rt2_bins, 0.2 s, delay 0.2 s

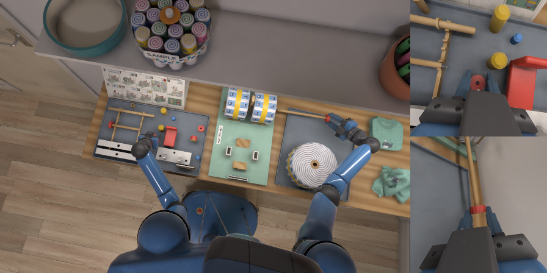R 683 -420 94, 61 58 -53, 65 1 76, 34. L 453 440 25, 50 0 -87, 0 -100 0, 34. Base. Camera 209 128 1312, 22 4 -98, 18 -98 0

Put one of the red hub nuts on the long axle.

0 127 132 129 128 129 127 255 128 128 133 128 128 128 255 128 128 128
